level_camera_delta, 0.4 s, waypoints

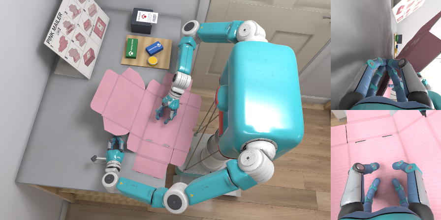R 52 1237 519, -35 74 -57, -35 47 81, 45, tips 0 -28 123, 28 0 123, 0 30 124, -29 0 124. L -166 1227 407, -1 25 97, -64 -74 19, 3, tips 0 8 123, 7 0 123, 0 -8 122, -7 0 122. Base. Camera 2115, 4 91 41, 100 -5 0

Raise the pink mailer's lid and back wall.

R499488491500502499511t500500500i500500500m500510502r492500500 L531499426458495508497t500497498i495500497m500504498r503500498 B500500500
